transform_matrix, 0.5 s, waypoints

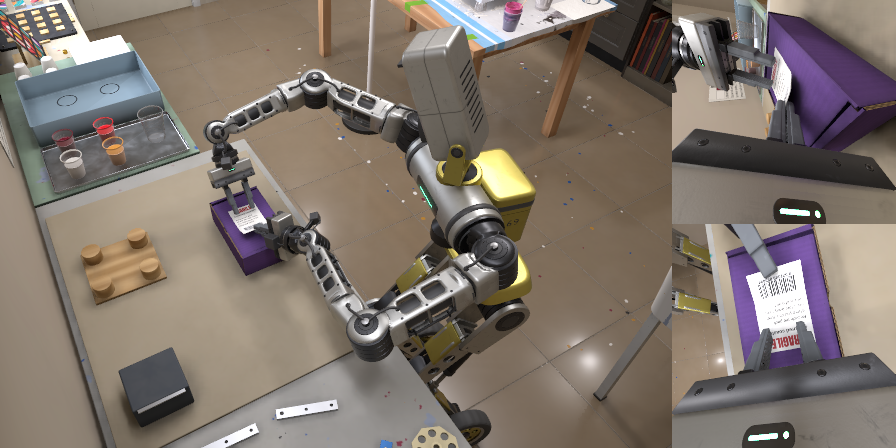R 513 -258 96, -16 56 -82, 97 24 -2, 35. L 486 -167 97, 51 -78 -38, -7 40 -92, 0. Base. Camera 576 877 1196, -19 -66 -72, -96 27 0
right matrix: -0.181 0.971 -0.155 0.513 0.797 0.237 0.555 -0.258 0.576 -0.023 -0.817 0.096; gripper: 0.035
left matrix: -0.860 -0.070 0.506 0.486 -0.490 0.397 -0.776 -0.167 -0.147 -0.915 -0.375 0.097; gripper: 0.000
base: 0.000 0.000 0.000

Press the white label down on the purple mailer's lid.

right matrix: -0.181 0.971 -0.155 0.513 0.797 0.237 0.555 -0.258 0.576 -0.023 -0.817 0.092
left matrix: -0.859 -0.067 0.508 0.485 -0.489 0.404 -0.773 -0.167 -0.153 -0.912 -0.380 0.098; gripper: 0.007
